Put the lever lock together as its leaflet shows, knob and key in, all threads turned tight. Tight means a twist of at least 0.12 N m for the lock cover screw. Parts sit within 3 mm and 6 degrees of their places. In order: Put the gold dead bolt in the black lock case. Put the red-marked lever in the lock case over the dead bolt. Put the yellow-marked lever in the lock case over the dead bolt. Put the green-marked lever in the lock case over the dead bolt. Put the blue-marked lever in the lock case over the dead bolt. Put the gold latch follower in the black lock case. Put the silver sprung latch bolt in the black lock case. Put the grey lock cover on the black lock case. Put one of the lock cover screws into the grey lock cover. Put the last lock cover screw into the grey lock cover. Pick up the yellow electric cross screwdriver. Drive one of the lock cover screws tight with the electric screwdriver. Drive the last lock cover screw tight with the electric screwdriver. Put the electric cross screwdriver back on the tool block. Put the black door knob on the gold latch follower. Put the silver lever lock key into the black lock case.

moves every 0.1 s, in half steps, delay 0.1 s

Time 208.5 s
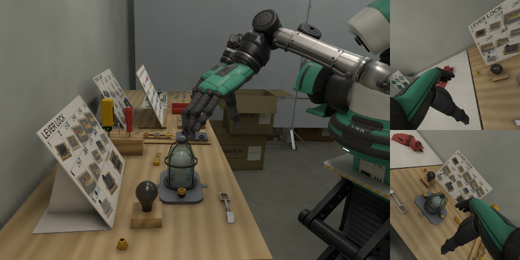C517 R518553500501600500409501459096t515488623i521606624m504606625r487607622l472604602e609499559 L511542397500600500591500541096t515512623i521394624m504394625r487393622l472396602e593519350

hold
Rm500498500
Ri498500500m500481499r500489501l500498501
Ri496500500m500456485r500458494l502476507
Ri495500500m502445462r502437467l506446496
Rm502459456r503450448l507439468
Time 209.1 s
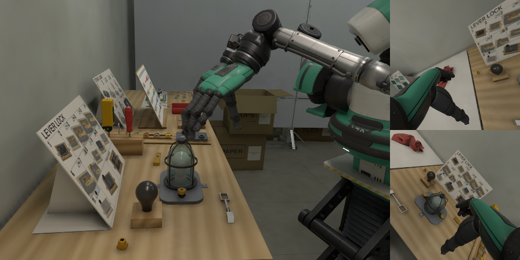C517 R518553500501600500409501459086t515488623i518605624m504572617r487576620l473589608e609499559 L511542397500600500591500541096t515512623i521394624m504394625r487393622l472396602e593519350

Ri498500500m502483469l505462455
Rl501489465
Rm500499494l500500486
Rm500500496r500501495l501500495
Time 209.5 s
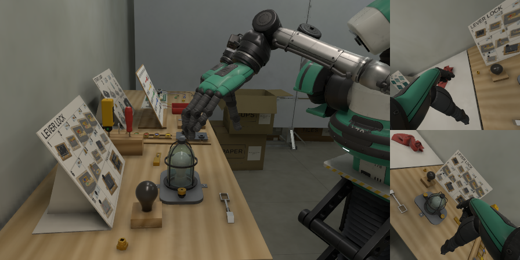C517 R518553500501600500409501459072t515488623i515605624m506544578r490540571l478538564e609499559 L511542397500600500591500541096t515512623i521394624m504394625r487393622l472396602e593519350

R501500498l501501497
R500502493501496498500l500501497
R498504482504490498500r500500499l500501499
R498506469507484497500e461516509
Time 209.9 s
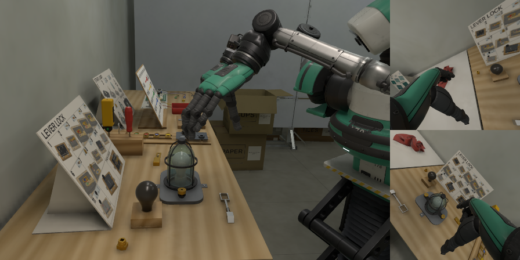C517 R518554498502600501410502456072t515488623i515605624m506544575r490541566l479539560e606499559 L511542397500600500591500541096t515512623i521394624m504394625r487393622l472396602e593519350

R497508459507480497500e446526513
R497508449508476499500e435532512
R499506443508472499500e425538508
R500506438507470497500e418550505
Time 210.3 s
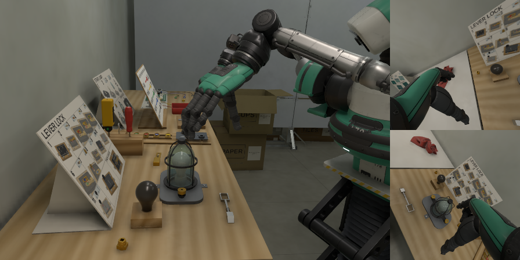C517 R518555490502600507418506443072t515488623i515606624m506544575r490541566l479539560e597503561 L511542397500600500591500541096t515512623i521394624m504394625r487393622l472396602e593519350

R498504437506470499500e414560503
R500502438502472501500e416570497 L500498500
R501498444499474502500e423576491
R500494451496478502500
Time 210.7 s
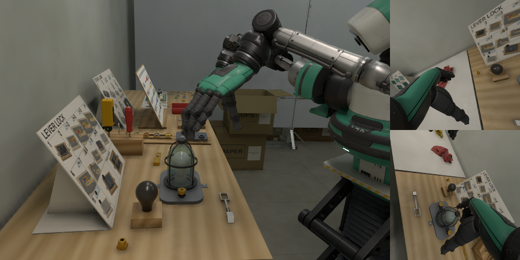C517 R518556476500599511434508426072t515488623i515606624m506544575r490541566l479539560e575520561 L511542397500600500591500541096t515512623i521394624m504394625r487393622l472396602e593519350

R497492459496484502500
R496494468494488501500e444586475
R493496478490492500500e463576476
R495496487490496500500e473570476
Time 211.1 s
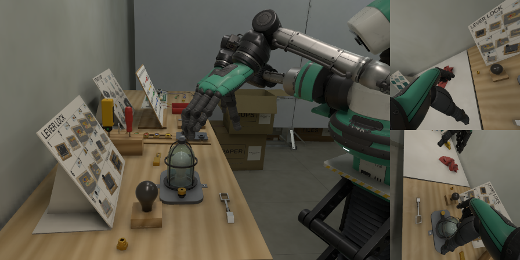C517 R517554469499600507441505420072t515488623i515606624m506544575r490541566l479539560e565534557 L511542397500600500591500541096t515512623i521394624m504394625r487393622l472396602e593519350

R497498493492498497500e477566477
R495498497494498498500e485550480
R496502499496500499500e492538484
Re494522488
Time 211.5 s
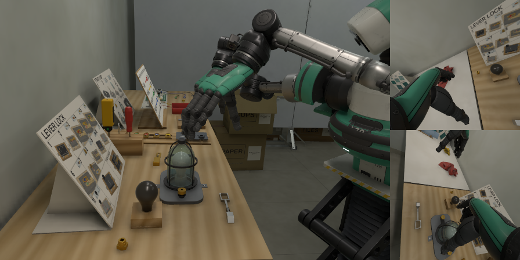C517 R516554467500600501442500418072t515488623i515606624m506544575r490541566l479539560e561548553 L511542397500600500591500541096t515512623i521394624m504394625r487393622l472396602e593519350

hold
R501498498500500500500
hold
hold
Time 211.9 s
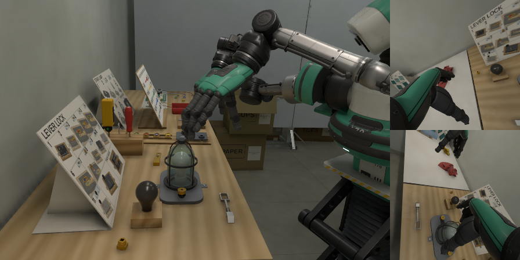C517 R516554467500600500442500419072t515488623i515606624m506544575r490541566l479539560e560551551 L511543397500600500591500541096t515512623i521394624m504394625r487393622l472396602e593519350

R502500501
B500497500
B501490499
B502481498
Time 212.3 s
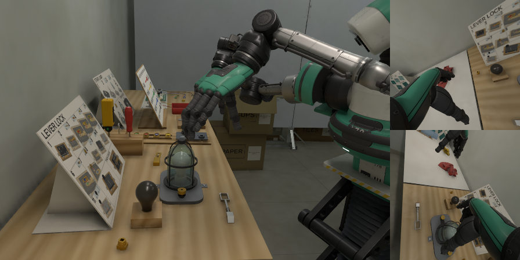C517 R516554468500600500442500419072t515488623i515606624m506544575r490541566l479539560e560551552 L511542398500600500591500541096t515512623i521394624m504394625r487393622l472396602e593519351

B503473497
B504465496
B505458495
B505452494
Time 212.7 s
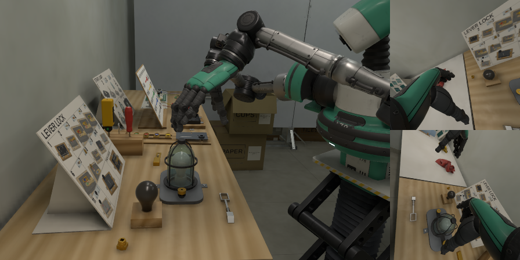C517 R509554480500600500441500419072t515488623i515606624m506544575r490541566l479539560e556551562 L504542410500600500591500540096t515512623i521394624m504394625r487393622l472396602e586519360

B506447494
B506443493
B507439493
B507437493
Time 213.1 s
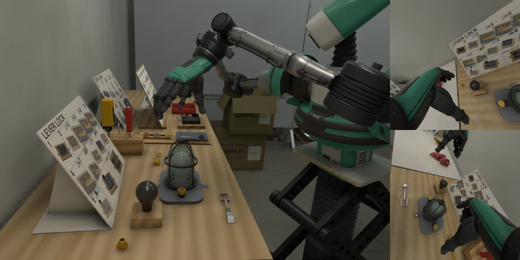C517 R498554503500600500439500420072t515488623i515606624m506544575r490541566l479539560e546550582 L491543433500600500592500539096t515512623i521394624m504394625r487393622l472396602e573519380

B507437493
B506438493
B506439493
B506443493
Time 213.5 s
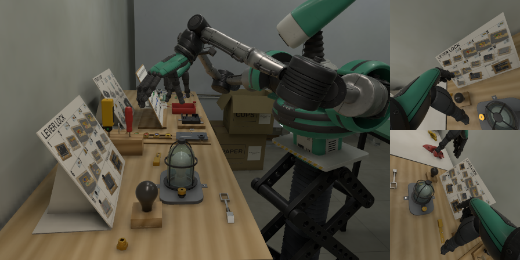C517 R484554532500600500438500422072t515488623i515606624m506544575r490541566l479539560e533551614 L475543463500600500593500537096t515512623i521394624m504394625r487393622l472396602e555519411

B506447494
B505452494
B505458495
B504466496
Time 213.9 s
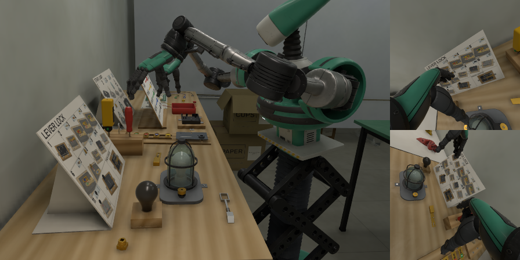C517 R474554553500600500436500423072t515488623i515606624m506544575r490541566l479539560e525551633 L465543484500600500594500535096t515512623i521394624m504394625r487393622l472396602e543519430

B503474497
B502482498
B501491499
hold
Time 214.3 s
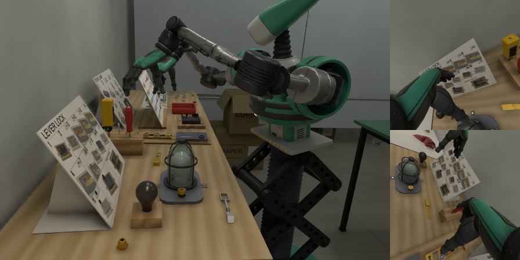C517 R471554561500600500436500423072t515488623i515606624m506544575r490541566l479539560e522551641 L461543492500600500594500534096t515512623i521394624m504394625r487393622l472396602e539519438

hold
hold
hold
hold
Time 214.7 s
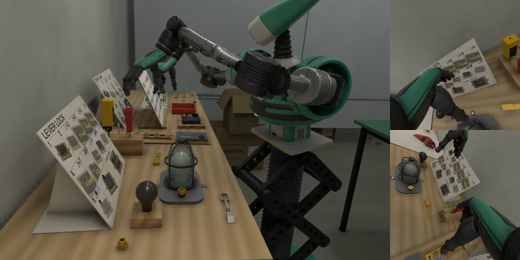C517 R471554560500600500436500423072t515488623i515606624m506544575r490541566l479539560e522551641 L461542491500600500594500534096t515512623i521394624m504394625r487393622l472396602e539519438

hold
hold
R501502496500498500500
R498520482500492500500t500506501i500495501
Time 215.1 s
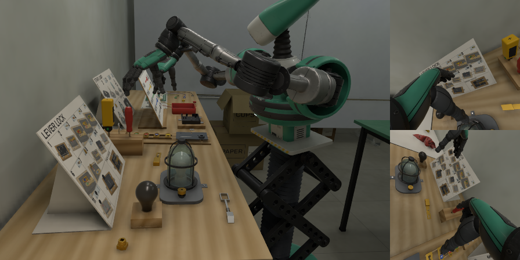C517 R471554561500600500436500423072t515488623i515606624m506544575r490541566l479539560e522551641 L461542491500600500594500534096t515512623i521394624m504394625r487393622l472396602e539519438

R497540463500484500500t500511501i500489501
R496558448500478500500t500512501i500488501
R495566438500474500500t500513500i500487500
R497568436500470500500t500506500i500498500
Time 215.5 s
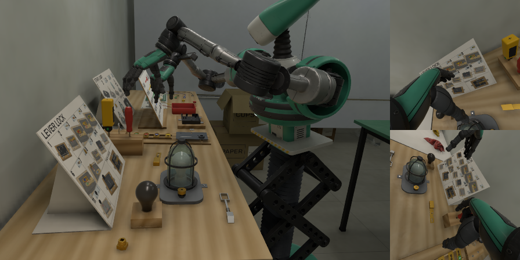C517 R470566551500600500448501414051t515501624i515591625m506544575r490541566l479539560e518557636 L461543491500600500594500534096t515512623i521394624m504394625r487393622l472396602e539519438

R495564438499468502500t500509501i500490501m500500499r500500499l500500499
R495568438499466502500t500504500i500497500r500499500
R495572435499466502500t500507500i500493500
R496576430500468500500t501517499i501485499m500500497r500500498l500500498
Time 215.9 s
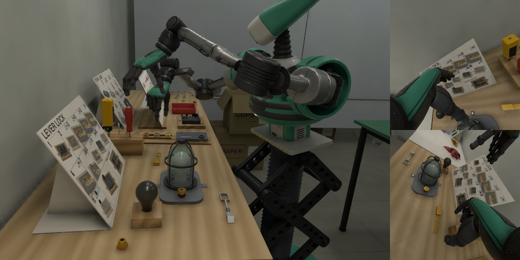C517 R470579539500600500468500405041t515509625i516585626m506544574r490540566l479539559e514564628 L461542491500600500594500534096t515512623i521394624m504394625r487393622l472396602e539519438

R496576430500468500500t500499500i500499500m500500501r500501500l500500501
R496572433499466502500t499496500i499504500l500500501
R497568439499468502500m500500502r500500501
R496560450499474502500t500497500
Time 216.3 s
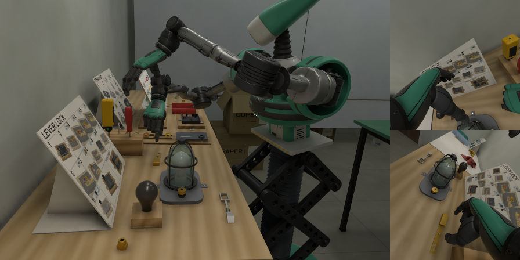C517 R468596523501600500495500400038t515510625i515583626m506544574r490541566l479539560e509574613 L461542491500600500594500534096t515512623i521394624m504394625r487393622l472396602e539519438

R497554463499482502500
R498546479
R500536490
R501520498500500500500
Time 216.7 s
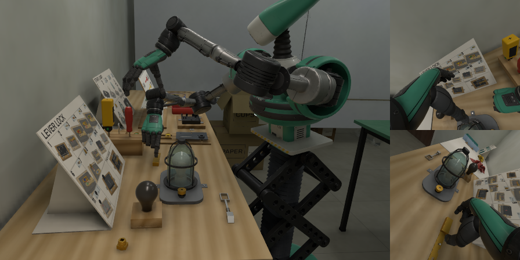C517 R468606517500600500503500400039t515510625i515584625m506544574r490540566l479539560e509577608 L461543491500600500594500534096t515512623i521394624m504394625r487393622l472396602e539519438

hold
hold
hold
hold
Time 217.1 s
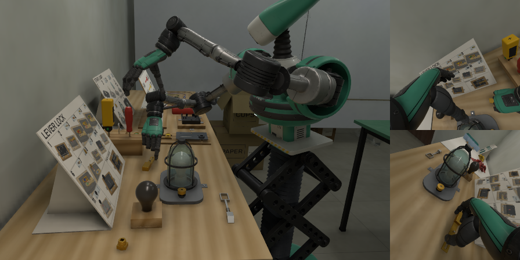C517 R468607517500600500503500400039t515509625i515584625m506544574r490540566l479539560e509578608 L461542491500600500594500534096t515512623i521394624m504394625r487393622l472396602e539519438

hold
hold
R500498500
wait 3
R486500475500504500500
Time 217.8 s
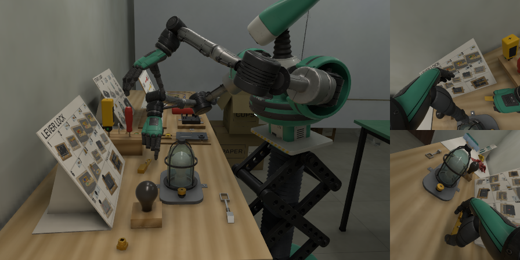C517 R468607517500600500503500400039t515509625i515584625m506544574r490540566l479539560e509578608 L461542491500600500594500534096t515512623i521394624m504394625r487393622l472396602e539519438

R469500451500510500500
R461502438502514501500
R461502438500514503500
R467500447499512502500
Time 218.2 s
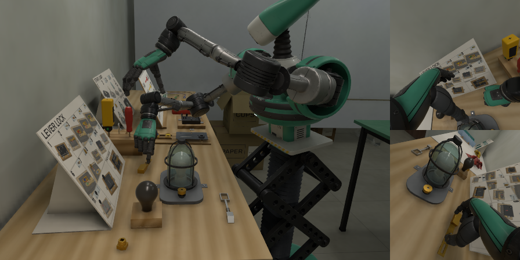C517 R461608506500600501495501400039t515509625i515584625m506544574r490540566l479539560e505578596 L461543491500600500594500534096t515512623i521394624m504394625r487393622l472396602e539519438

R475500463499510502500
R487500481
hold
hold
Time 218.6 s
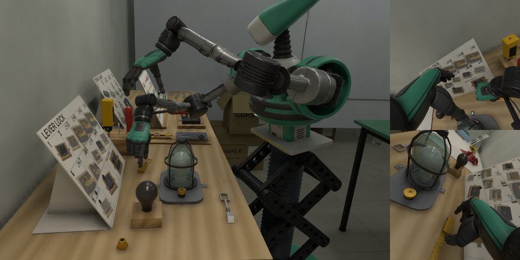C517 R457608500500600500490500400039t515509625i515584625m506544574r490540566l479539560e503578591 L461542491500600500594500534096t515512623i521394624m504394625r487393622l472396602e539519438

hold
R500514500
R497528500
R499532502
R500526500
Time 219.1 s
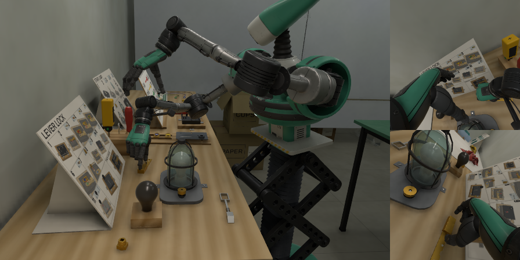C517 R457611501500600500490500400039t515509625i515584625m506544574r490540566l479539560e504579591 L461542491500600500594500534096t515512623i521394624m504394625r487393622l472396602e539519438

R500514500
hold
hold
Rt500502500i500498500
Rt500504500i500495500
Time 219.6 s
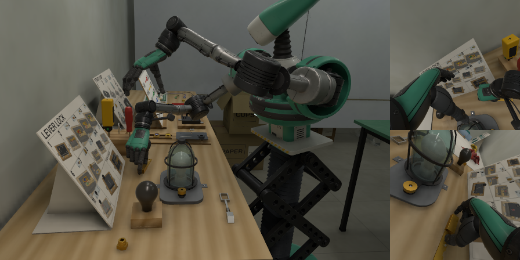C517 R457614501500600500490500400039t515510625i515584625m506544574r490540566l479539560e505580591 L461542491500600500594500534096t515512623i521394624m504394625r487393622l472396602e539519438

Rt500505500
Ri500495500
Rt500503500i500495500
Rt500503500i500495500
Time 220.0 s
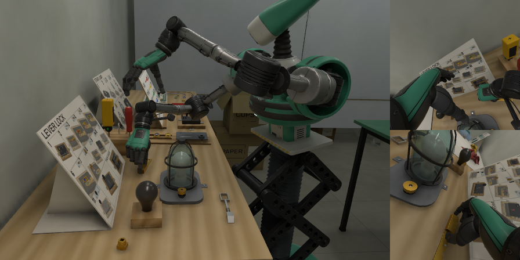C517 R457614501500600500490500400032t515514625i515578626m506544574r490540566l479539560e505580591 L461542491500600500594500534096t515512623i521394624m504394625r487393622l472396602e539519438

Rt500504500i500495500
Rt500504500i500499500
Rt500505500i500501500
Rt500507499i501491499m500500499r500500499l500500499
Rt501514497i502482496m500500497r500500497l501500497
Rt502520495i503475494
